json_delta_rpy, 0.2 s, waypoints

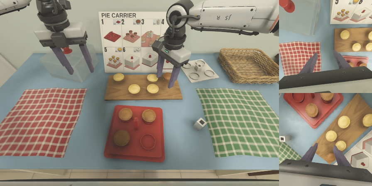R 520 -115 913, -1 0 -100, 83 55 -1, 68. L 512 234 979, 1 0 -100, 14 -99 1, 70. Base. Head 0 52. Camera 145 0 1296, 62 0 -79, 0 -100 0

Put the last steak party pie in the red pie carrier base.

{"right": {"position": {"x": 42.9, "y": -20.0, "z": 0.0}, "rotation": {"roll": 0.0, "pitch": -0.5, "yaw": -2.0}}, "left": {"position": {"x": 0.3, "y": 0.0, "z": -0.4}, "rotation": {"roll": 0.0, "pitch": 0.1, "yaw": 0.0}}, "head": {"pan": -0.1, "tilt": 0.0}}
